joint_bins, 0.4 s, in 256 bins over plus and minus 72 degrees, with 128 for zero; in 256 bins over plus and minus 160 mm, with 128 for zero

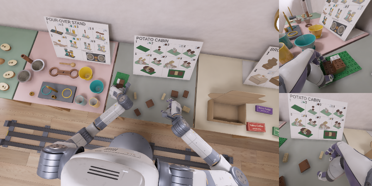R joints -5 60 -30 138 12 -60 91, 401 -200 936, 15 44 -89, 95 -32 0, 40, tips 15 9 124, 15 84 125, 6 44 74, -10 40 66, -22 39 59. L joints 10 7 -41 96 -35 -94 127, 510 127 822, 51 -8 -85, -17 -99 -1, 26, tips 19 -19 124, 17 -74 125, 7 -45 63, -10 -43 56, -22 -41 51. Torso joints 784. Base. Camera 198 -68 1904, 26 4 -96, 15 -99 0

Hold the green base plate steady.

128 126 127 128 125 123 129 116 127 125 128 127 131 128 128 128 128 128 128 128 128 128 128 128 128 128 129 128 127 127 29 128 128 128 128 128 128 128 128 128 128 128 128 128 128 128 128 128 128 128
